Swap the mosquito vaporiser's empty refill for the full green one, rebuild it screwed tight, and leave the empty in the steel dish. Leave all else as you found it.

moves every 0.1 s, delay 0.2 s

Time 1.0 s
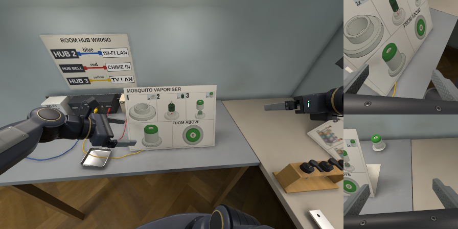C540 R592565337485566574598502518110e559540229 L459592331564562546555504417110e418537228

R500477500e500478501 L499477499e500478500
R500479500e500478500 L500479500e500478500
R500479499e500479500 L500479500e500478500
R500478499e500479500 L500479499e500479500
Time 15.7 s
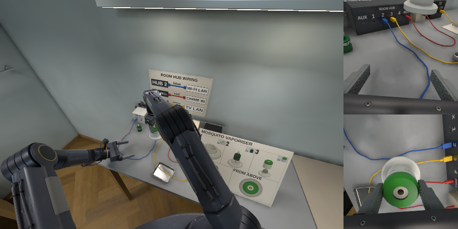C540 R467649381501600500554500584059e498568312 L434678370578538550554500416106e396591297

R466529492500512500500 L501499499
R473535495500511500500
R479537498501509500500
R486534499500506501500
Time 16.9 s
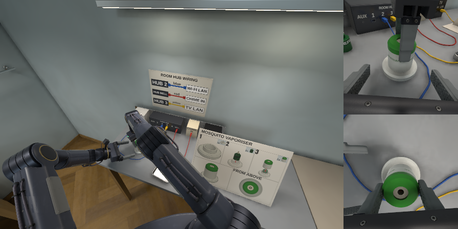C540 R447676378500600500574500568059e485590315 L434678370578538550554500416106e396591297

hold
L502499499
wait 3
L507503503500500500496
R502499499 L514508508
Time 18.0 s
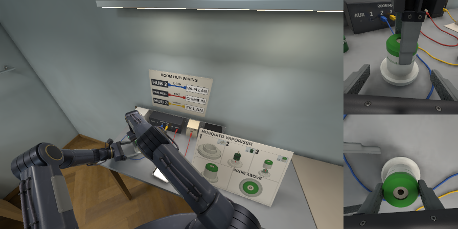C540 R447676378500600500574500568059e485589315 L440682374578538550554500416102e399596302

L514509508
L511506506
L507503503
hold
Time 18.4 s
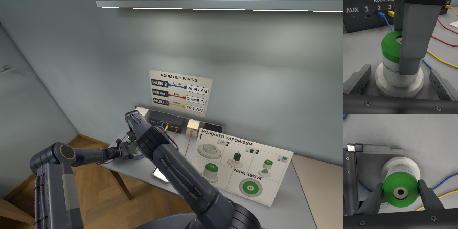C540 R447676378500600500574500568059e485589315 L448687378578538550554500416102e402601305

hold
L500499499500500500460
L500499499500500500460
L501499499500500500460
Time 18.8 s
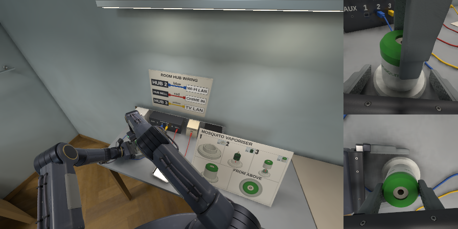C540 R447676378500600500574500568059e485589315 L449688379578538550554500416102e403601305

L501499499501500500460
L501499499501500500490
L501499499500500500490
L501499499500500500490
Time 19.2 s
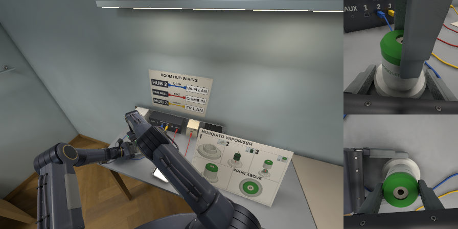C540 R447676378500600500574500568059e485589315 L448688379578537550554500416086e402601305

hold
hold
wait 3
R501499499500486500500
R501499499500471500500
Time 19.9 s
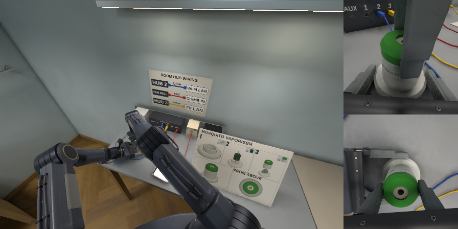C540 R447676378500600500574500568059e485589315 L448688379578537550554500416086e402601305

R501499499500456500500
R501499499500448500500
R501499499500444500500
R501499499500443500500
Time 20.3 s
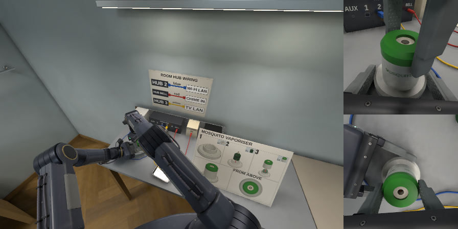C540 R447676378500600500526500597059e487589316 L448688379578537550554500416086e402601305

R501499500500443500500
R501499500500444500500e504503505
R501499499500443500500
R501499499500443500500
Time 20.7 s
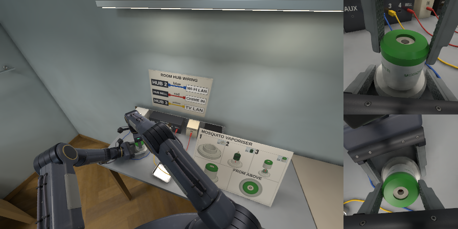C540 R447676378500600500446500584059e489588319 L448688379578537550554499416086e402601305

R501499499500443500500
R501499499500443500500
R501499499500443500500
R501499499500443500500
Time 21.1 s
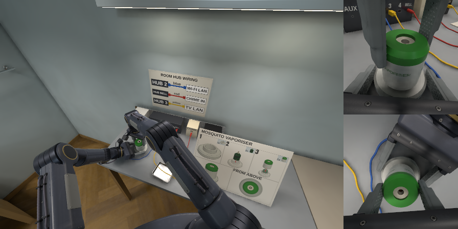C540 R447676378500600500401500516059e492587321 L448688379578537550554500416086e402601305

R501499499500444500500
R501499499500443500500
R501499499500443500500
R501499499500442500500
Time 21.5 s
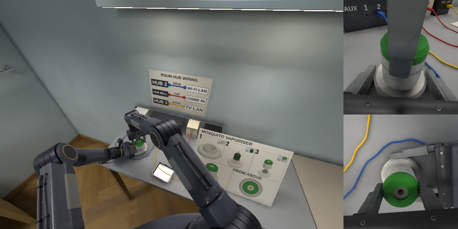C540 R447676378500600500421500439059e495587323 L448688379578537550554500416086e402601305

R501499499500444500500
R501499499500443500500
R501499500500443500500
R501499499500443500500
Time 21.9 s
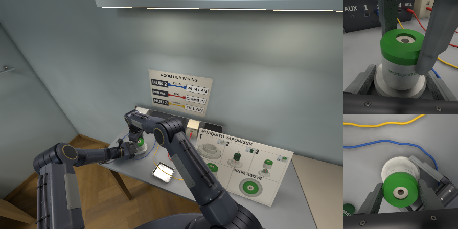C540 R447676378500600500492500400059e499588326 L448688379578537550554499416086e402601305

R501499499500443500500
R501499499500443500500
R501499499500444500500
R501499499500444500500
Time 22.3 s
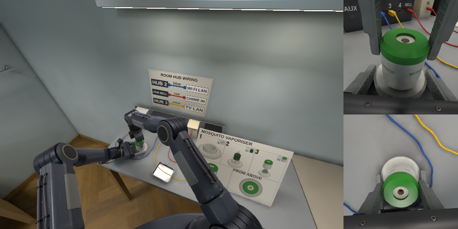C540 R447676378500600500569500427059e501589328 L448688379578537550554499416086e402601305

R501499500500444500500
R501499500500444500500
R501499499500442500500
R501499499500444500500
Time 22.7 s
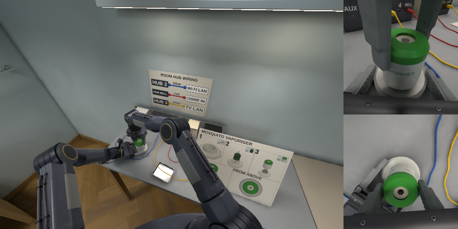C540 R446675378500600500599500512059e504591330 L448688379578537550554499416086e402601305

R501499499500453500500
R501500499500462500510
R501500499500479500509
hold
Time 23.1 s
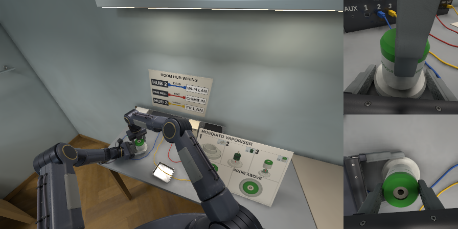C540 R446675378500600500576500565059e506592332 L448688379578537550554499416086e402601305

hold
R501499499500503500500
R501499499500516500500
R501499499500531500500
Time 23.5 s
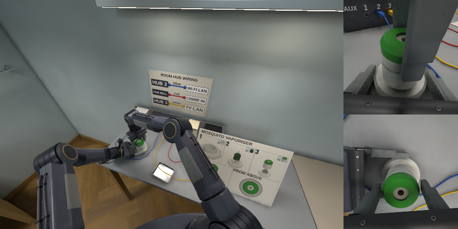C540 R446676378500600500572500569068e506592332 L448688379578537550554500416086e402601305

R501499499500544500500
R502499499501552500500
R502499499501556500500
R501499499500556500500
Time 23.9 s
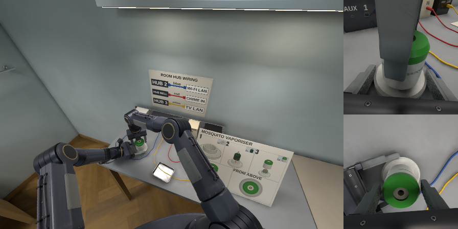C540 R447676378501600500599500516068e504591331 L448688379578537550554500416086e402601305

R500499499500557501500
R501499499500556500500
R501499499500556500500
R501499499500556500500
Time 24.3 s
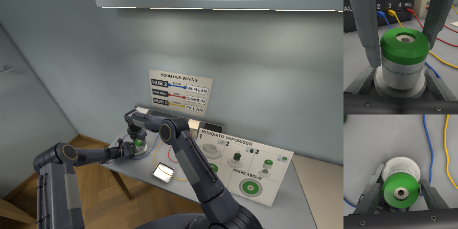C540 R447676378500600500579500438068e502589329 L448688379578537550554500416086e402601305

R502499499500557500500
R501499499500557500500
R501499499500556500500
R501499499500557500500
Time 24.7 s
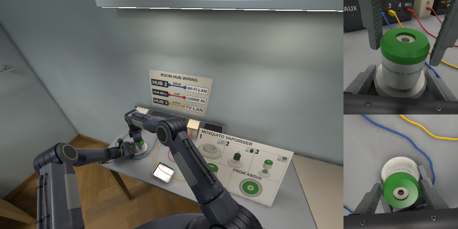C540 R447676378500600500508500400068e499588327 L448688379578537550554500416086e402601305

R501499499500556500500
R501499499500556500500
R501499499500556500500
R501499499500557500500
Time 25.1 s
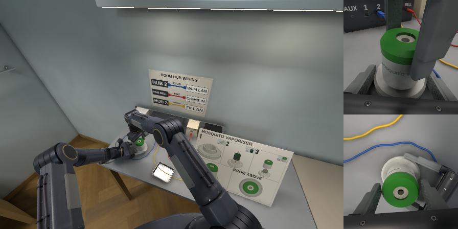C540 R447676378500600500432500426068e497587324 L448688379578537550554500416086e402601305

R502500499500556500500
R501499499500556500500
R501499499500557500500
R501499499500557500500
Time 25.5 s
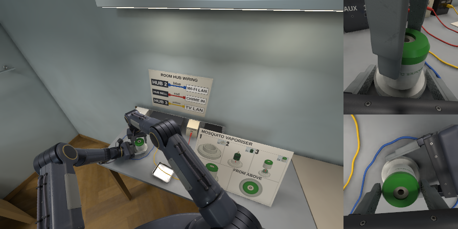C540 R447676378500600500400500500068e493587322 L448688379578537550554500416086e402601305

R501499499500557500500e490504493
R501499499500556500500
R501499499500557500500
R501499499501557500500
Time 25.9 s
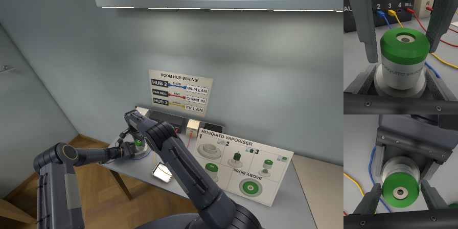C540 R447675378500600500433500574068e490588319 L448688379578537550554500416086e402601305

R502499499501557500500
R502499499500556500500
R501499499500557500500
R501499500500555500500
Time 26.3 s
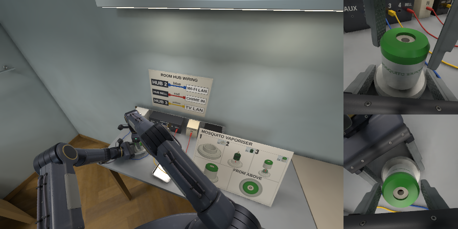C540 R447675378500600500510500600068e487588316 L448688379578537550554500416086e402601305

R501500499501549500500
R501500499501539500500
R501499499500523500500
hold
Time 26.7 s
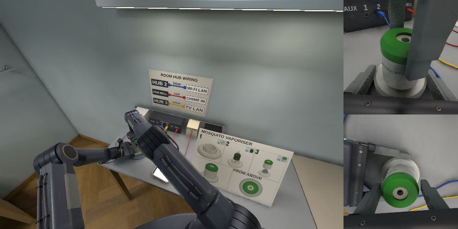C540 R447676378500600500572500569068e485589314 L448688379578537550554500416086e402601305

hold
R501499499500500500460
R501499499500500500460
R502499499500500501460
R502500499500500501460
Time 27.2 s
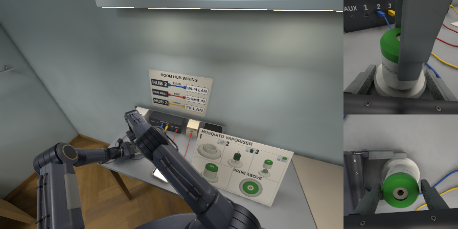C540 R446675378501600500577500563068e484590315 L448688379578537550554500416086e402601305

R501500499500500500490
R501500499500500500490
R502500499500500500490
hold
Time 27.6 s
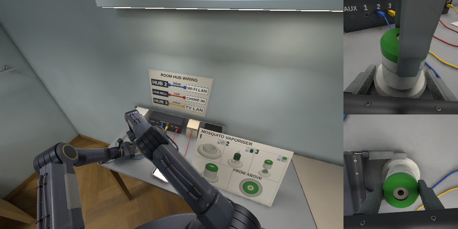C540 R446675378500600500577500563059e485590315 L448688379578537550554500416086e402601305

hold
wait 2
R502499499500485500500
R502499499500469500500
R502499499500456500500
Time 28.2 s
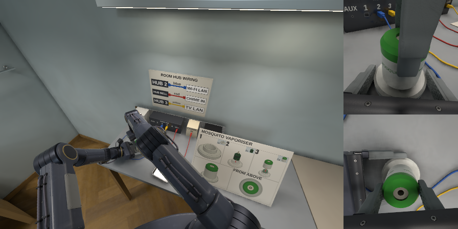C540 R447675378500600500572500570059e485589315 L448688379578537550554500416086e402601305

R502499499500448500500
R502499499500443500500
R502499499500444500500
R502499500500444500500
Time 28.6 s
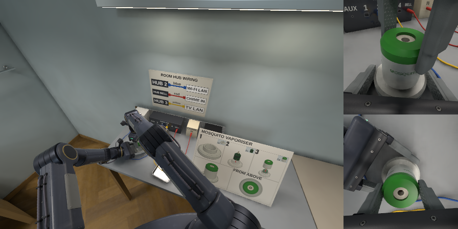C540 R446675378500600500508500600059e487588317 L448688379578537550554500416086e402601305

R502499500500443500500
R502499500500443500500
R502499500500443500500
R502499500500443500500
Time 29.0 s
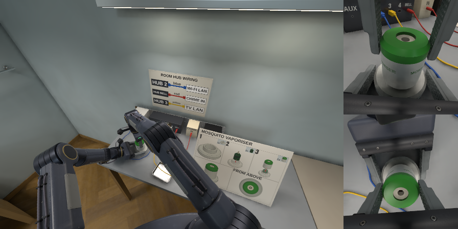C540 R446675378500600500433500574059e490587319 L448688379578537550554499416086e402601305

R501499500500443500500
R501499500500444500500e504504506
R501499500500443500500
R501499500500444500500
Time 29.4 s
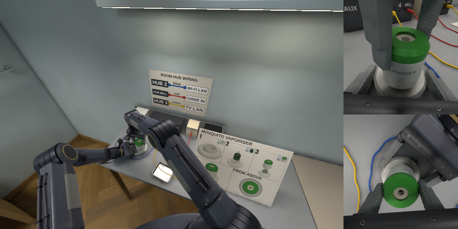C540 R447675378500600500400500499059e493586322 L448688379578537550554499416086e402601305

R501499500500444500500
R501499500500443500500
R501499500500444500500
R501499500500443500500
